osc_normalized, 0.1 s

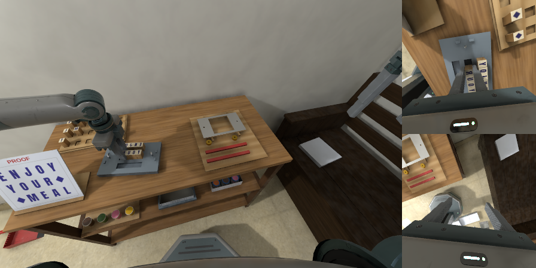R 388 -473 326, 0 0 -100, -30 -96 0, 102. L 500 294 48, 0 1 -100, 100 0 0, 23. Base. Camera 131 -6 584, 65 -4 -76, -6 -100 0

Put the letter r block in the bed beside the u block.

[0.000, 0.000, 0.000, 0.000, 0.000, 0.000, -0.59, -0.002, 0.005, 0.000, 0.000, 0.000, 0.000, 0.41, 0.000, 0.000, 0.000]
